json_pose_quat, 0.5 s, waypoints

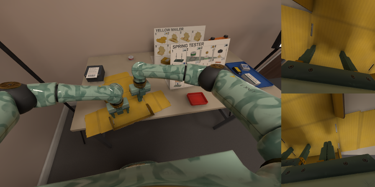R 480 -59 62, -12 2 -99, 23 -97 -4, 0. L 425 66 15, 1 0 -100, 24 -97 0, 75. Base. Head -9 53. Camera 132 -11 583, 60 -9 -80, -15 -99 0
{"right": {"position": [0.480, -0.059, 0.062], "rotation": [0.016, -0.991, -0.118, 0.057], "gripper": 0.000}, "left": {"position": [0.425, 0.066, 0.015], "rotation": [0.002, -0.993, -0.119, -0.004], "gripper": 0.075}, "base": [0.000, 0.000, 0.000], "head": [-0.150, 0.921]}

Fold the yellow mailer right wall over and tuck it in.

{"right": {"position": [0.591, -0.071, 0.095], "rotation": [-0.006, -0.993, -0.122, 0.009], "gripper": 0.040}, "left": {"position": [0.426, 0.068, 0.006], "rotation": [0.011, -0.993, -0.118, -0.004], "gripper": 0.076}}
